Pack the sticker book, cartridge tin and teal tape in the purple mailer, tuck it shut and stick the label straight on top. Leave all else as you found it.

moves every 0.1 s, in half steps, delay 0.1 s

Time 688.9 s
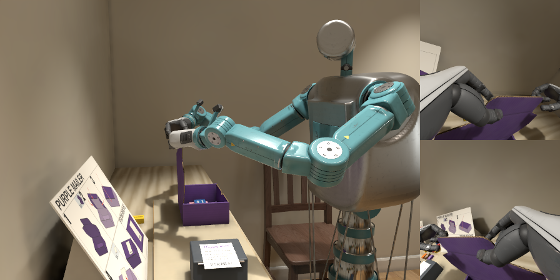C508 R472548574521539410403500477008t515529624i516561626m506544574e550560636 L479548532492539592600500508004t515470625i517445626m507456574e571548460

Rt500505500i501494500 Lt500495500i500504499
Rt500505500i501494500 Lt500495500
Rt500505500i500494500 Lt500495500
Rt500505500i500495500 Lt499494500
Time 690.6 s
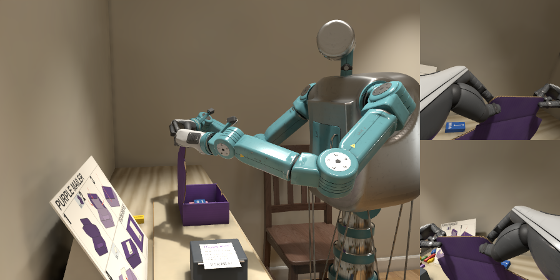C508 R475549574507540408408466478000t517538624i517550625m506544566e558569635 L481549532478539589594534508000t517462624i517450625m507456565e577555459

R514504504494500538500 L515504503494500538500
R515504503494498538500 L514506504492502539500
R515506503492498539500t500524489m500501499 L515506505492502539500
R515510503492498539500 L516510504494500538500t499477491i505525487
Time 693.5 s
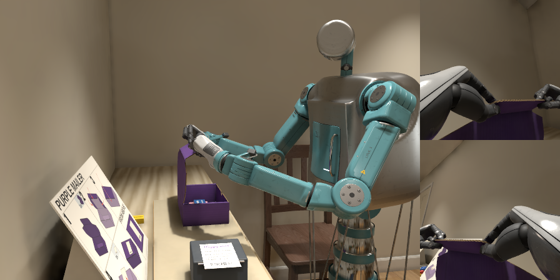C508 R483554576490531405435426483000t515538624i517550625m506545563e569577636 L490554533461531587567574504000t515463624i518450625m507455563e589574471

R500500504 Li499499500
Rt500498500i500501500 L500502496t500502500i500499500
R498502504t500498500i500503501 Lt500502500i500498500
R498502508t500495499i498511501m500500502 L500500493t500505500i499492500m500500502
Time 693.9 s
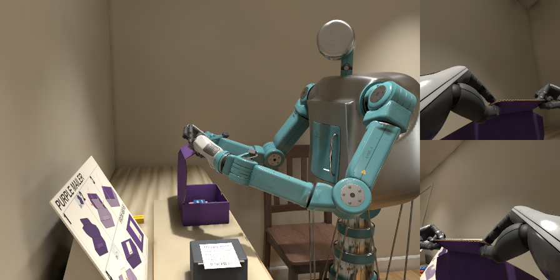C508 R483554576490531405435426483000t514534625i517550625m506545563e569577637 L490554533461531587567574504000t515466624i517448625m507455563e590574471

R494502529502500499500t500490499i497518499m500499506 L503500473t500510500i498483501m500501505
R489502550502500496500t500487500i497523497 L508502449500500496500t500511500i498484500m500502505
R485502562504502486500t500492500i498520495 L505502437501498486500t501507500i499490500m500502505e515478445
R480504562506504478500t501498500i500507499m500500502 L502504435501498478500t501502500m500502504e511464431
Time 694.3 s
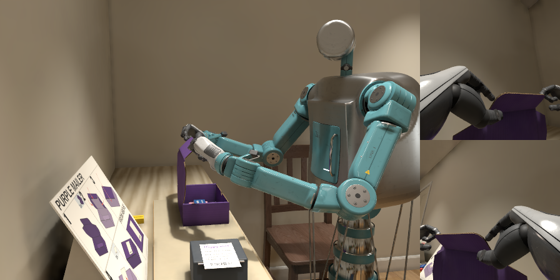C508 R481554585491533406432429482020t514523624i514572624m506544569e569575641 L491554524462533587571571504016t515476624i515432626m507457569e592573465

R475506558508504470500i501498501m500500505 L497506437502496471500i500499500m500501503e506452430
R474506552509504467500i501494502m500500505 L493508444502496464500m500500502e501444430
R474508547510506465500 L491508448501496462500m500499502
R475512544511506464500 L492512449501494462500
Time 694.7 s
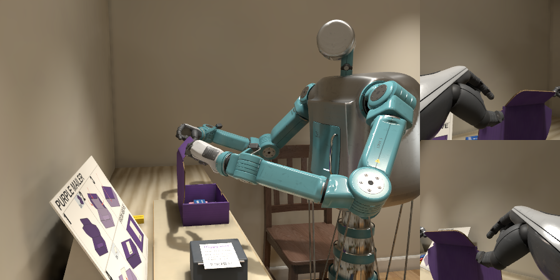C508 R477556596496539408419445481018t515524624i515571625m507544573e567570649 L490556513468539586583555507016t515476624i515431626m507458571e593565453

R476518534511506464500 L490518458501494462500
R478526522510506465500 L487528468501494462500m499499502
R478538510510506465500 L483538482501494462500
R479546503510506465500 L479546491502494464500
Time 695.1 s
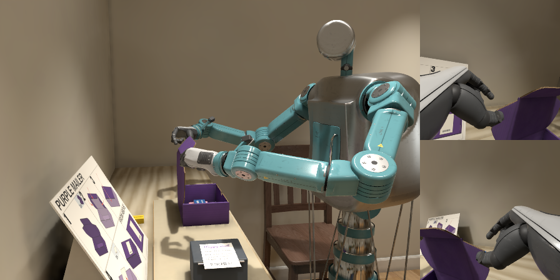C508 R472560602503545411406470482018t515524624i515570625m507544574e563563655 L488561505476546585595530511017t515476624i515431626m506457573e591553444

R480548498511504466500 L479548496502494464500
R482546497512504468500 L483546498502496467500
R486534496509504476500 L487534498501496474500
R492522498505504485500 L492522498502498483500
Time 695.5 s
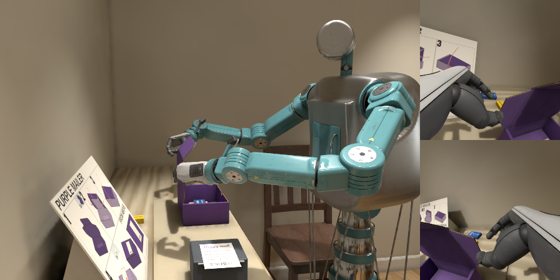C508 R468571602513550414401497484018t515524624i515570625m507544574e557558654 L484571504485549586599503515017t515476624i515431626m506457574e584549446

R496510500 L496510500500498491500
R498504501501500497500
R500500500
hold
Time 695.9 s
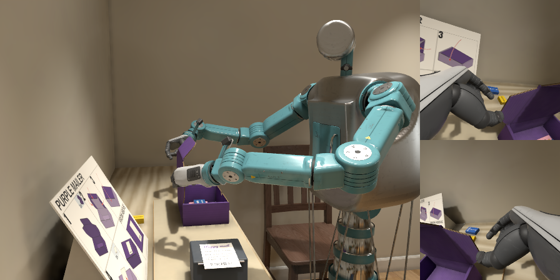C508 R468572602514550414401500484018t515524624i515570625m507544574e556558653 L483572504486550585599500516017t515476624i515431626m506457574e583548447

R501500497t500501500i500498500 Lt500497500i500504500
R501500490t500503500i500496500 L499500510t500495500i500506500
R502500480i500496500 L498500520i500506500e492494502
R504500468t500503500i500496500 L497500532t500496500i500506500e490492506
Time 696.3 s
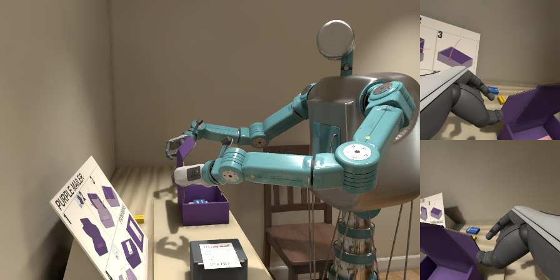C508 R468572600514550415401500484015t515525624i515568625m507544574e556558653 L483572506486550586599500516012t515472624i515434626m506457574e583548447

R507500459t500503500i500496500 L496500537t500496500i501506500e487494510
R508500461t500503500i500496500 L497500539t500496500i501507500e487498510
R505502469t500503500i500496500 L497500532t500496500i501507500e488500507
R501500481500498500500t500503500i500495500 L497500518t499496500i500507500e493498504
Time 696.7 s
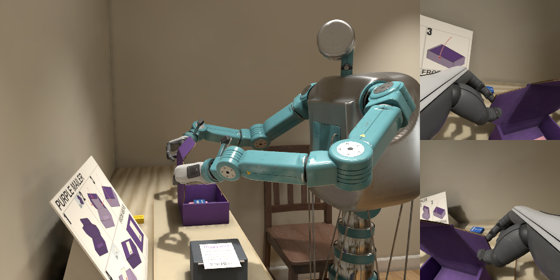C508 R469572592514550415401500484009t515529624i516562625m507544574e557560651 L482572514486550585599500516003t516467624i516443626m506457574e580547449

R500500493t499503500i500495500 Lt499496500i500507499
Rt500503500i501495500 L500500500t500495500i500502499
Rt500504500i501495500 Lt500495500
Rt500504500i501495500 Lt500499500i500501500
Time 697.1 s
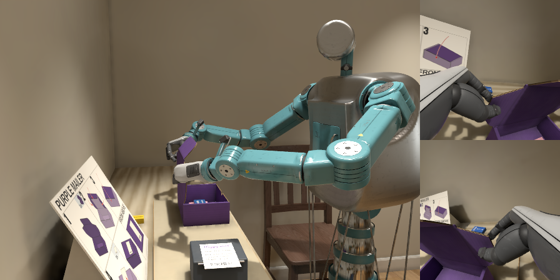C508 R469572591515550415401500483003t515532624i516557626m507544574e556560650 L482572514486550585599500516000t515463625i516447626m506457574e580547449

Rt500504500i500495500 Lt501494498i502510497m500500499
Rt500504500i500495499 Lt501487495i503519493m501500497
Rt500504500i500500499 Lt502481492i504523490
Rt500502500i500501500 Lt502481492i502520490m500500497
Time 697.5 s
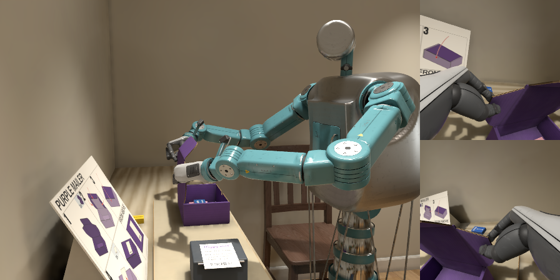C508 R469572591515550415401500483000t515537624i516553625m507544574e556560650 L482572514486550585599500516000t516462624i521450626m506457572e580547449

Rt500506498i501492498 Lt501480492i500521490m500500497
R500500500500502500500t501513495i503483494m500500497 L500500500500498500500m500500497
R503500501500510500500t502519492i504478490 L503500501500490500500i503520491m500500497
R507500500500520500500m500500497 L508502502500482500500
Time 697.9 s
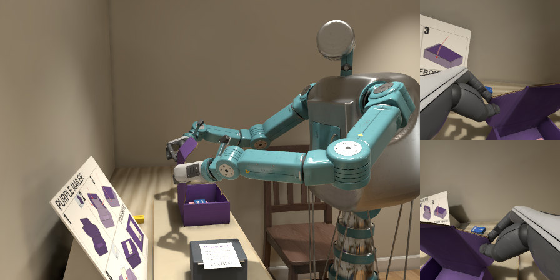C508 R469572591513550415401500485000t515538624i517551625m507544572e556560650 L482572514485550585598499518000t514462624i517450625m506456569e580547449

R512500500500526500500t502520492m500500497 L512502505500474500500t504480492i504520491m500500497
R513500502500530500500m500500497 L513502506500470500500
R513500499502534499500i503480491m500500497 L511500507498466501500m500500497
R515500498502536499500m500500497 L511500507497464499500
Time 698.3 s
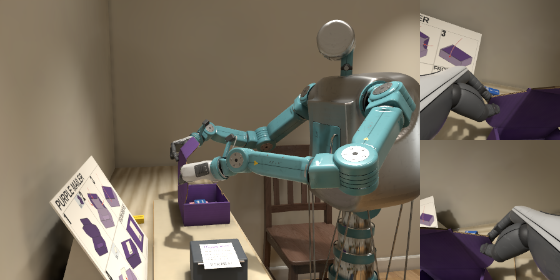C508 R471573592493551414400501508000t515539623i517551625m507544568e565564657 L484573515467551579592500539000t514462624i517450625m506456565e585553448

R516500496503536501500 L511500507499462498500
R515500494503536501500t504518493m500500497 L512500509499462498500m500499498
R517500493502536499500e529538474 L513500511496462498500
R518500492502536499500 L514500513496462498500
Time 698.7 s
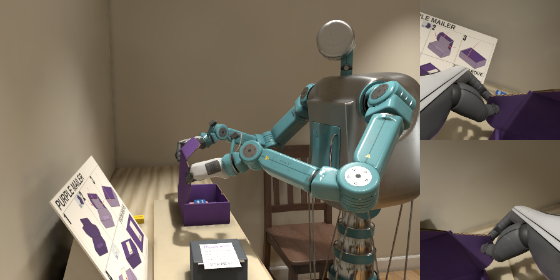C508 R473572592474552419405500531000t514540623i517551626m507544565e570568656 L486572515449552569580500560000t513461624i517450625m506456563e588562454

R519500489503538498500t504517493m500501498 L514500517496462498500
R522502485505538497500 L516500521496462498500
R524500482505538497500 L517500525497462495500
R526500481506536494500 L517502530496462493500e475518569
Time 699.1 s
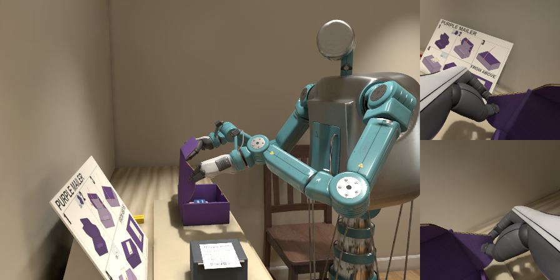C508 R477572591454555431417500555000t514540623i517552626m507545563e576577647 L489572517434555551561500579000t514461624i517450625m506455563e588570465

R524500477508536493500 L515500535495464491500
R523502471508536493500 L514500536495464491500
R521502465507534492500e486508432 L511500540496466489500
R519500461506532490500e473496444 L506500543496468489500
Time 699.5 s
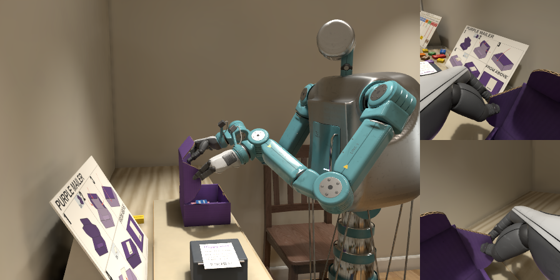C508 R481572586438560450437500578000t515540623i517552626m507545563e576583629 L492572522425560528534500594000t515461624i517449625m506455563e581573484

R515502462505528493500e469492453 L501500543497472490500
R511502464503522494500e474490459 L499502539498478492500
R510506473502512496500e485494478 L505506529500488496500
R513510486500504500500e497498502 L511510519501496502500
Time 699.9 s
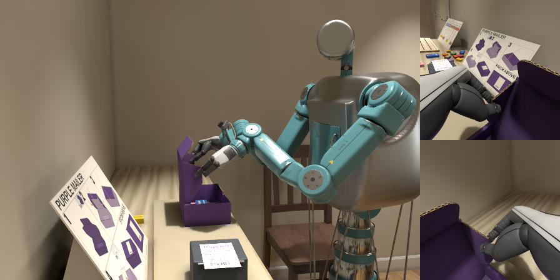C508 R484572581432563462451500587000t517539624i517552626m507545563e572581622 L492572528424563514518500598000t517462624i517449625m506455563e576571496

R519516496498500504500e514508517 L519516512501502506500
R525524500495498507500e531514522 L526522513502504508500
R529530502493498508500 L530528513503504510500
R529534502493498511500e552520519 L530532513502504512500e541530495
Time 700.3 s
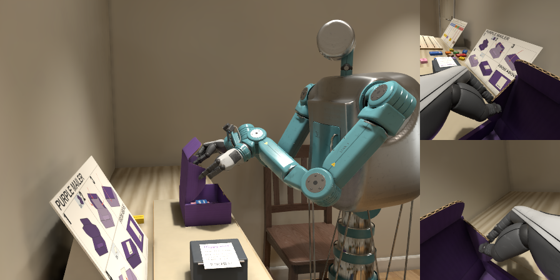C508 R489575582428557461452499588000t517538624i517551626m507545563e577583626 L497575529419557514517501599000t517462624i517449625m506455563e581575495

R526536501491498512500e557520516 L528536512503504514500
R523540500491498512500 L525540511503504514500
R521542500493498511500 L522542510505504513500
R518544499493498511500 L519544510504504511500
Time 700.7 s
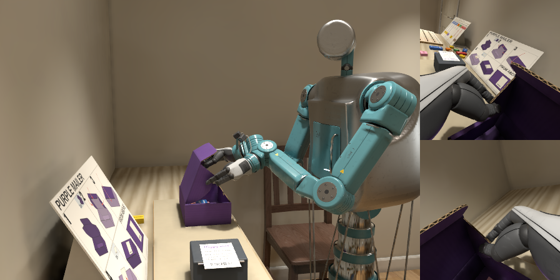C508 R493579582423547458452499588000t517538624i517551626m507545563e586586629 L502579530413547515517501598000t517462624i517449626m506455563e587579493

R514546501493498511500 L516544507504502511500
R513548502493498508500 L513546506503502510500
R508544502494498506500 L510542506502504508500
R505536501497498502500 L506534503502504503500
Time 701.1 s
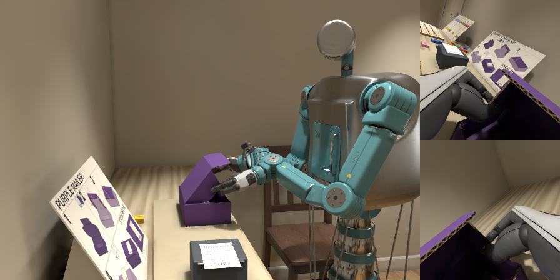C508 R497587583418536455452500588000t517538624i517551626m507545563e597588633 L506587530408536516517501599000t517462624i517449626m506455563e595583491

R500526500 L503524501t500480492i504521490
R497516499501498497500 L499516503
hold
hold
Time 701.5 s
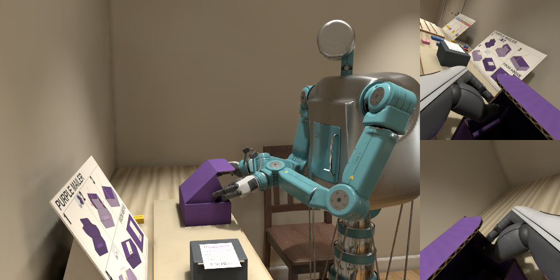C508 R498589584418535455451500587000t517538624i517551625m507545563e598588634 L506589530408535516517500599000t516462624i517449626m506455563e596584491

hold
Rt501517494i503481492
R499508498t500508498i501491497 Lt500483494i503518492
R501508497t501500500i500501500 Lt500486495i503516494
R501508497t500499500 Lt499488496i502514495
R502508499t500499499i500502500 Lt499489496i502513495
R504506500t500499499i500505501 Lt499490497i502512496
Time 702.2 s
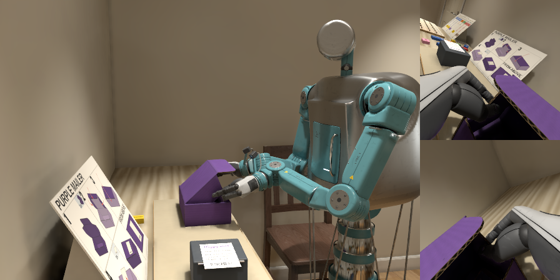C508 R498589584418535454451500587000t517535625i517551626m507545563e598588634 L506589530408535516517500598000t516463624i517449626m506455563e597584491

R516504504t500497499i499506500e509498511 Li502510496
R530502508t499491500i498517500m500499505e520498519 Lt500490497i502509497
R541500520t499485500i498523498m500499506e533494530
R540498534t499483500i499525496m500500506e537490541 Li501508497
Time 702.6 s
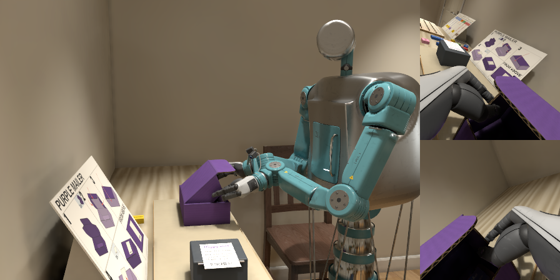C508 R504590586419536454451500587012t516527624i516564626m507544567e603587638 L506589530408535517518500598000t516464625i518450625m506455563e596584491

R523492556t499482500i499519498m500498504e526482557 Lt499490497
R501488571501498497500t500482501i500515501m500500505 Li500507497
R477478561501492490500t500483500i500513501
R462470542502486483500t500490500i500509501m500501503
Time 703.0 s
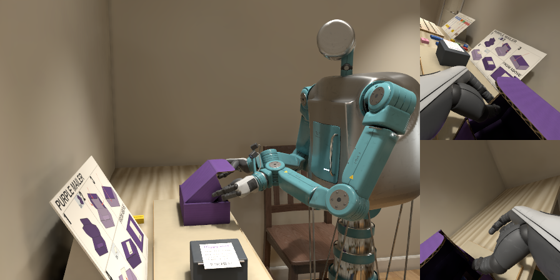C508 R506588597420538453450501586041t515508625i515585625m507543572e606584647 L506589530408535517518500598000t515464625i517450625m506455563e596583491

R452464521502482476500
R447462505502478471500e411462537
R445460497504476470500t500501500e404458530
R445462497504476470500t500501500e405456520
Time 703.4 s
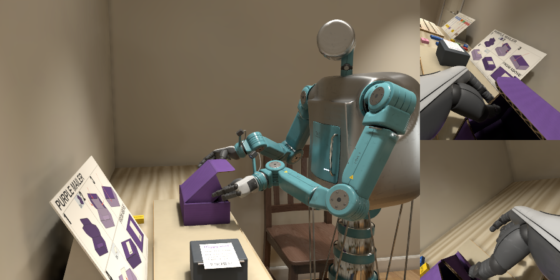C508 R495580600438553442437511577052t515501624i515592625m507544574e588575659 L506589530408535517518500598000t515464625i517450625m506455563e596583491

R449468488503476468500e412458504
R455474473503476468500e415462489
R459482461502476471500
R462490453502478471500
